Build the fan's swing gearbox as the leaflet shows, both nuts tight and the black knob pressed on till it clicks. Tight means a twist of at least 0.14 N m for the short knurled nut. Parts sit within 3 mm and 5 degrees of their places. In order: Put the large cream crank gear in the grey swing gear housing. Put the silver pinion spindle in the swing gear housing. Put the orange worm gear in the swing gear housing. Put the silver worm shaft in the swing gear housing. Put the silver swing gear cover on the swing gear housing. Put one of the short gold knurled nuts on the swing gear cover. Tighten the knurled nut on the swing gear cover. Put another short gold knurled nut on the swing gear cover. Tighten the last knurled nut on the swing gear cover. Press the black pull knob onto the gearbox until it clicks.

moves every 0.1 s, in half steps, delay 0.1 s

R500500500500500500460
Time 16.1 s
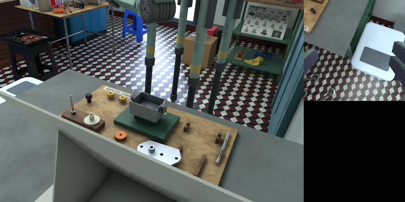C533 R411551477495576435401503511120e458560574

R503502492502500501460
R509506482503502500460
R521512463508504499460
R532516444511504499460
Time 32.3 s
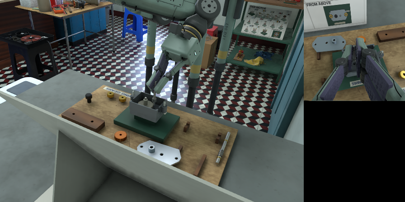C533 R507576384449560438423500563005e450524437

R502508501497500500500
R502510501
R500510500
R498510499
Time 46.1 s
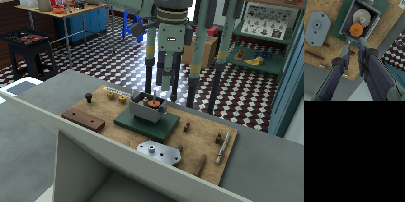C533 R514572381500600500496500600015e447526439

R592534483501436498500
R591548485501438498500
R589554484498438499500
R588556485498438499500
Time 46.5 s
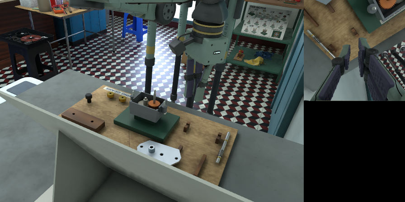C533 R533578378500600501451499587015e459532427

R585556486498442499500
R574554487500448500500
R557546489498458499500
R541536494498472499500
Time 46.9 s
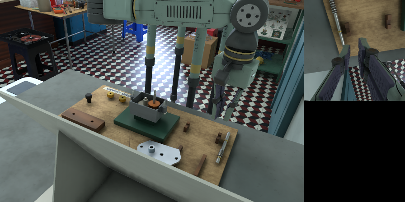C533 R551590375499600501419499559015e472539418

R522524497498484499500
R508512499
hold
R500500500
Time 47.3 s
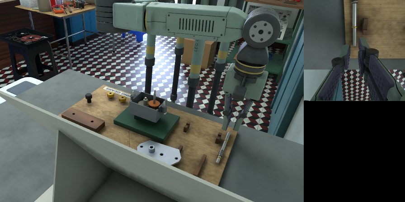C533 R557596374500600500412500547015e477542415

hold
R500502500
R500512500
R500522500
R500524500
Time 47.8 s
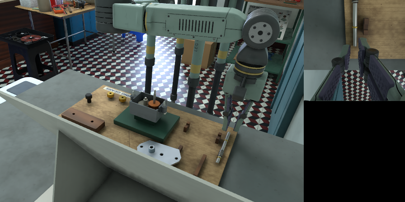C533 R557597374500600500412500547015e477542415

R500520500
R500516500
R500512500
R504506498
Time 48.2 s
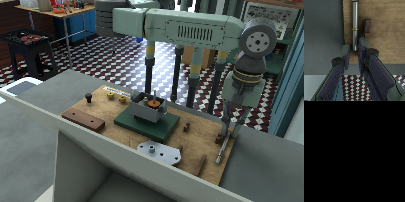C533 R557601374500600500412500547015e476544415

R507502495
R505500491
R499500492
R498500493
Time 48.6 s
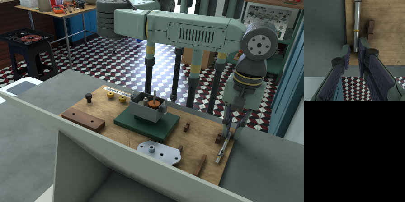C533 R558602373500600500412500547015e478545415

R498500496
hold
hold
R500500500500500500486
hold
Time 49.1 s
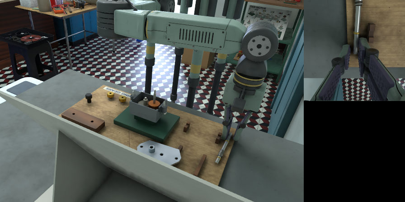C533 R557602372500600500412500547015e478545415

hold
hold
hold
hold
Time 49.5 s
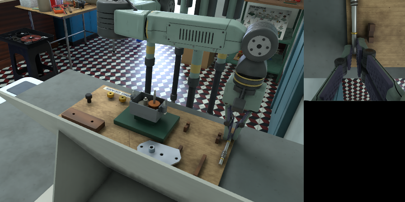C533 R557602372500600500412500547007e478545415

hold
hold
R500490500
R497482500500498500500
R492476501500494500500
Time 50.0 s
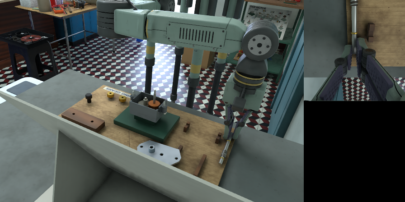C533 R557601372500600500412500547007e478545415

R485474503500488500500
R472462506500478500500e480488510
R460446509500470500500e470484515
R449428510500460500500e463472522
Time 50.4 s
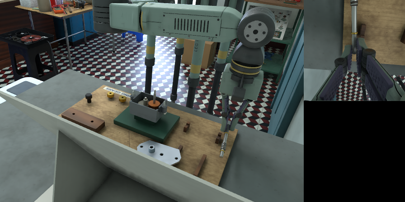C533 R553594373500600500407500536007e475542416

R442420513500454500500
R436420513500452503500e457446535
R435430515502452501500e457448538
R425442517502452501500
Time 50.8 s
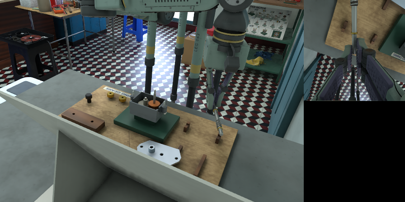C533 R540577375500600500400500503007e466535422

R417460518500452500500
R408480519502452501500e437482555
R403494520502452501500e436486559
R399498522502452501500e433500562
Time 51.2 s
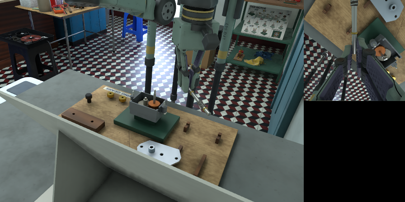C533 R522570379500600500405500468007e454529432

R396500522500452500500e437496567
R399500522500452500500e443494569
R401502522500452500500e448508563
R413514520502454501500e457506558
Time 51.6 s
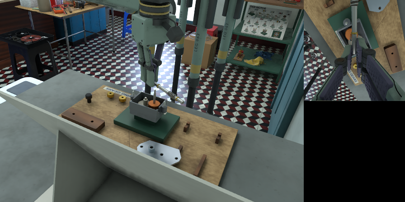C533 R503570384500600500420500440007e440528446

R426528516500454503500e465506551
R449540510499460502500e474516536
R469548506500466500500e480532520
R488542503500478500500
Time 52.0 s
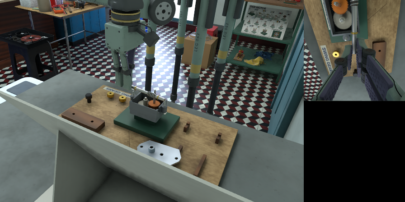C533 R486577387500600500446500416007e432531457

R497532500500488500500
R500516500
hold
R501500498500500500500
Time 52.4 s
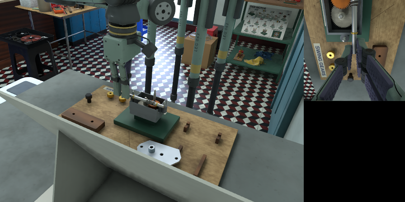C533 R485583387500600500453500412007e430536458

hold
hold
R499502502
R499506502
